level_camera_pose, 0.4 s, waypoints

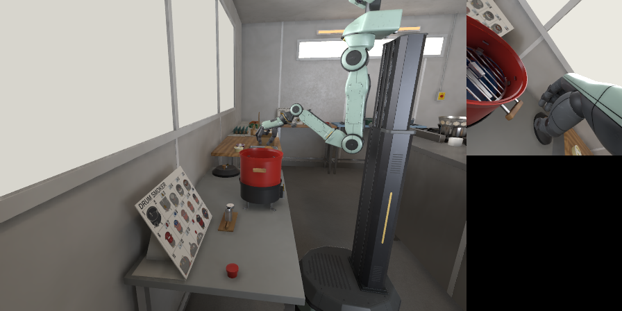R 188 282 1404, -23 94 27, -97 -24 1, 28, tips 20 33 149, 30 80 150, 8 79 149, -13 48 80. Base. Camera 597, 0 25 97, 100 0 0
R547570601477594527403476501028t500500500i500500500m500500500r500500500 B500500500

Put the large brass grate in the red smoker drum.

R554591629479593531403477504027r500500499
